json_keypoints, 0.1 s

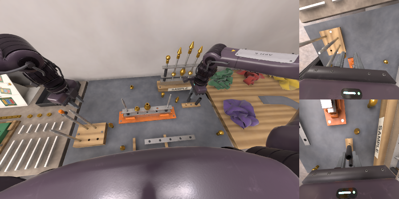R 476 -324 991, 0 0 -100, 100 -1 0, 20. L 427 323 1081, 0 0 -100, 96 -29 0, 27. Base. Camera 126 -8 1517, 55 -6 -83, -11 -99 0
{"right": {"points": [475.8, -323.3, 1111.0, 456.0, -323.4, 990.9, 496.1, -323.7, 991.0]}, "left": {"points": [426.9, 323.0, 1201.4, 449.8, 315.6, 1081.5, 404.9, 329.4, 1081.3]}, "base": [0.0, 0.0, 0.000]}

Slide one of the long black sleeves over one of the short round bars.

{"right": {"points": [471.6, -305.5, 1156.4, 461.4, -305.8, 1036.4, 481.4, -305.9, 1036.4]}, "left": {"points": [426.9, 323.3, 1201.4, 449.9, 315.8, 1081.6, 404.9, 329.6, 1081.3]}, "base": [-0.1, -0.1, 0.000]}
